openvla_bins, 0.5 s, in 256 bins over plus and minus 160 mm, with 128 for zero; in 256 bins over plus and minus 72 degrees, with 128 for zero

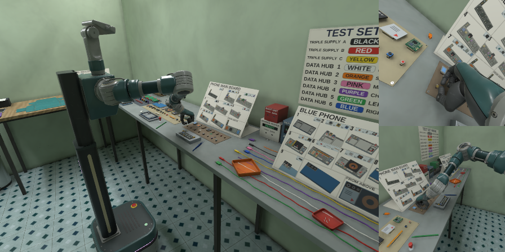R -12 -10 1428, 7 90 43, 82 -30 49, 0, tips 18 37 106, 19 57 108, 6 44 74, -10 40 66, -22 39 60. Base. Camera 565, -5 -92 -39

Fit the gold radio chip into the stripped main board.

129 131 130 128 128 128 0 128 128 128 128 128 128 128 128 128 128 128 128 128 128 128 128 128 128
